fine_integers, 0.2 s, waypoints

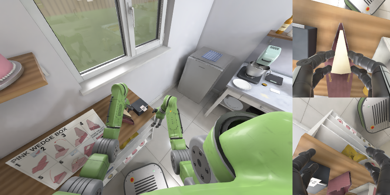R 440 -206 938, 13 28 -95, -91 41 0, 105, tips 18 -61 147, 18 60 147, -18 60 147, -18 -61 147. L 540 13 1002, 4 5 -100, -59 80 2, 23, tips 18 19 146, 18 -20 146, -18 -28 146, -18 29 146. Base. Camera 108 -25 1661, 61 -20 -77, -31 -95 0
43979,-20615,93838,-15565,24079,2472,10464,1808,-6083,14671,1842,5981,14704,-1842,6039,14663,-1842,-6069,14678,53993,1300,100239,-9633,29309,560,2300,1841,1905,14573,1842,-1995,14579,-1842,-2769,14608,-1842,2852,14625,0,0,0

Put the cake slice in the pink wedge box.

43941,-20625,93850,-15567,24076,2470,10482,1813,-6145,14662,1842,6027,14652,-1842,6053,14687,-1842,-6070,14680,54325,975,99763,-9603,29285,386,820,1837,1491,14432,1842,-1447,14420,-1842,-2260,14509,-1842,2393,14531,-11,-4,-3
